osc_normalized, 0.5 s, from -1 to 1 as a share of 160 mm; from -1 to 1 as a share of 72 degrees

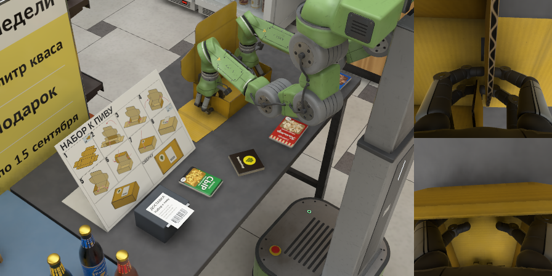R 487 -80 9, 0 0 -100, -100 5 0, 45, tips 18 -30 130, 18 31 130, -18 31 131, -18 -31 131. L 499 115 -3, 1 0 -100, 1 100 0, 0, tips 19 10 127, 18 -3 127, -18 -15 127, -18 0 127. Base. Camera -436 1265 1298, 45 -55 -70, -77 -64 0

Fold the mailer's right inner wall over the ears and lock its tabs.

[-0.001, -0.093, 0.019, 0.003, 0.004, 0.019, 0.25, 0.000, 0.000, 0.000, 0.000, 0.000, 0.000, 0.000, 0.000, 0.000, 0.000, 0.000, 0.000, 0.001, 0.002, -0.001, 0.000, 0.000, 0.000, 1.00, 0.000, 0.000, 0.000, 0.000, 0.000, 0.000, 0.000, 0.000, 0.000, 0.000, 0.000, 0.000, 0.000, 0.000, 0.000]
